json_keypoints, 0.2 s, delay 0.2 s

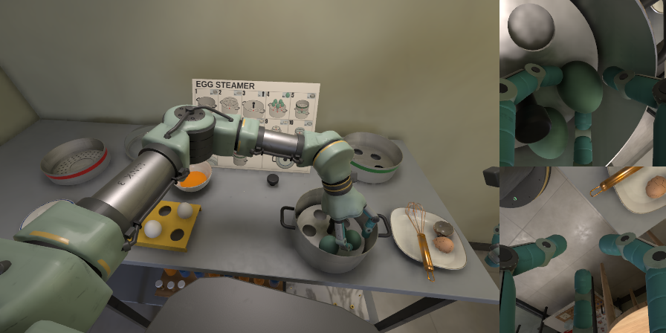R 351 -348 217, 0 0 -100, 41 -91 0, 36, tips 0 -26 146, 22 13 147, -22 13 147. L 428 -162 63, -19 -44 -88, 21 -89 40, 44, tips 0 30 146, 26 -15 147, -26 -15 147. Base. Head 14 44. Camera 105 17 566, 69 17 -70, 24 -97 0
{"right": {"points": [351.3, -348.2, 337.3, 339.3, -322.8, 217.4, 362.3, -373.6, 217.2], "thumb": [0.0, -25.7, 146.3], "index": [22.3, 13.3, 146.9], "middle": [-22.5, 13.2, 146.9]}, "left": {"points": [451.4, -108.8, 167.9, 435.0, -190.3, 75.7, 421.6, -133.5, 50.0], "thumb": [0.0, 29.7, 146.0], "index": [26.1, -14.9, 146.7], "middle": [-26.0, -14.7, 146.6]}, "base": [0.0, 0.0, 0.000], "head": [0.243, 0.769]}

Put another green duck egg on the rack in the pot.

{"right": {"points": [351.3, -348.3, 337.3, 339.3, -323.0, 217.4, 362.1, -373.5, 217.3], "thumb": [0.0, -25.5, 146.2], "index": [21.8, 13.4, 146.1], "middle": [-21.9, 12.7, 146.1]}, "left": {"points": [460.2, -100.3, 190.2, 443.8, -181.7, 98.0, 430.5, -125.2, 72.3], "thumb": [0.0, 29.2, 145.9], "index": [25.7, -14.6, 146.5], "middle": [-25.9, -14.6, 146.5]}, "base": [0.0, -0.2, 0.000]}
